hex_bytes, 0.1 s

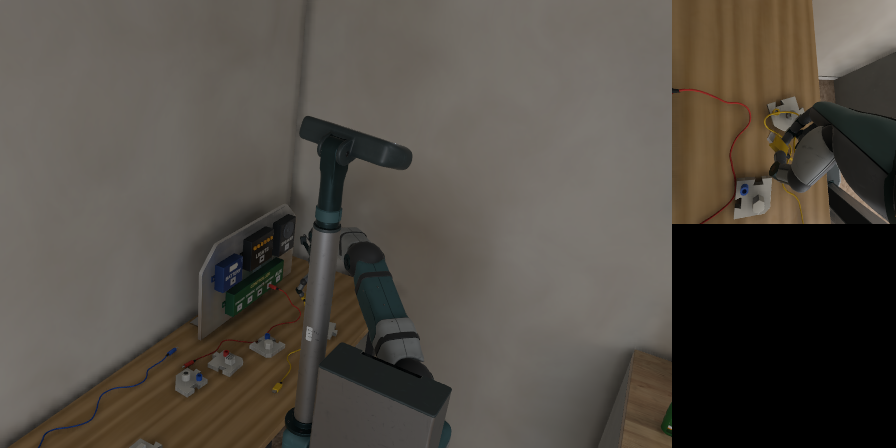R 10 1072 1704, -57 80 -18, 77 60 23, 5, tips 17 32 108, 18 60 110, 7 45 63. Base. Camera 2020, 5 42 91, 99 -11 0

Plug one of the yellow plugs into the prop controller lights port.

8347E97ED8038027A6FFF800800800800800800800800800800800800
